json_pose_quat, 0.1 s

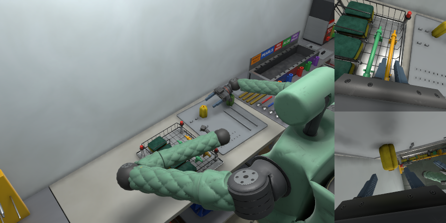R 866 -366 898, 15 93 -34, -99 16 0, 74. L 611 -54 921, 64 1 -77, 1 -100 0, 22. Base. Camera -216 740 2171, 62 -43 -66, -61 -79 -6
{"right": {"position": [0.866, -0.366, 0.898], "rotation": [0.437, -0.530, 0.623, 0.374], "gripper": 0.074}, "left": {"position": [0.611, -0.054, 0.921], "rotation": [0.003, -0.940, -0.004, -0.341], "gripper": 0.022}, "base": [0.000, 0.000, 0.000]}

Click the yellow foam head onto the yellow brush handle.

{"right": {"position": [0.866, -0.350, 0.890], "rotation": [0.437, -0.528, 0.627, 0.370]}, "left": {"position": [0.612, -0.055, 0.908]}}
